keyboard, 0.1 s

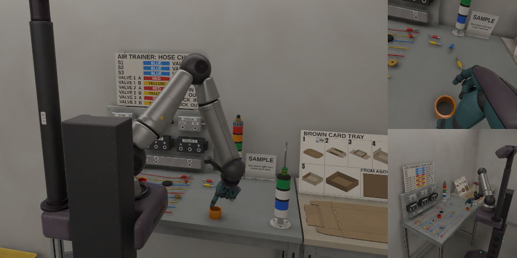R 96 568 1183, -38 91 20, 46 0 89, 51, tips 15 2 124, 15 93 125, 6 43 74, -10 40 66, -21 39 60. Base. Camera 641, 0 24 97, 100 -1 0

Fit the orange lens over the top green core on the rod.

-
